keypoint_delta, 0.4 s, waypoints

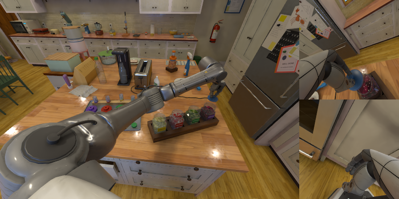R 217 1128 -328, 0 100 1, -23 0 -97, 30, tips 15 28 134, 25 74 135, 6 74 135, -11 74 131. L 401 453 575, 0 100 0, -95 0 -32, 3, tips 16 -37 134, 17 -63 135, 7 -49 68, -11 -47 60. Base. Head 35 40. Camera 1599, 0 64 76, 100 0 0

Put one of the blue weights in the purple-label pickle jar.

R500500500499500496501500505t500500500i500500500 L502566495506500504498500500t499487496i502512495m500500501r500500500 B500500500
